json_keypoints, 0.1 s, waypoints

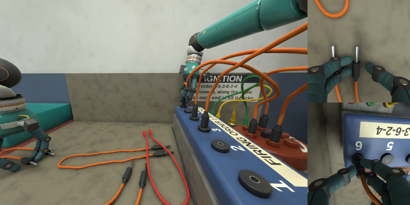R 616 -166 986, -13 24 -96, -99 -1 13, 0, tips 0 -10 143, 12 10 146, -12 3 145. L 468 333 849, 0 0 -100, -93 37 0, 23, tips 0 20 145, 12 -20 147, -12 -19 147. Base. Head -4 13. Camera 200 -7 1072, 97 -7 -23, -7 -100 0
{"right": {"points": [631.7, -194.7, 1101.5, 626.0, -166.4, 984.7, 606.2, -166.6, 987.3], "thumb": [0.0, -10.2, 142.7], "index": [11.5, 10.3, 145.7], "middle": [-11.5, 2.8, 144.8]}, "left": {"points": [467.7, 332.6, 968.5, 448.0, 340.9, 848.5, 487.9, 324.8, 848.6], "thumb": [0.0, 20.4, 145.4], "index": [11.5, -20.0, 146.6], "middle": [-11.5, -19.4, 146.6]}, "base": [0.0, 0.0, 0.000], "head": [-0.075, 0.234]}

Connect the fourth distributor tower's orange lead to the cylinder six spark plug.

{"right": {"points": [631.4, -193.5, 1093.6, 625.3, -165.4, 976.7, 605.5, -165.6, 979.4], "thumb": [0.0, 9.4, 132.8], "index": [11.5, -10.1, 136.4], "middle": [-11.5, -13.1, 136.4]}, "left": {"points": [466.8, 332.4, 965.9, 446.4, 341.0, 846.0, 486.7, 324.7, 845.9], "thumb": [0.0, 21.0, 145.8], "index": [11.5, -19.6, 146.8], "middle": [-11.5, -20.2, 146.8]}, "base": [-0.1, 0.0, 0.000]}
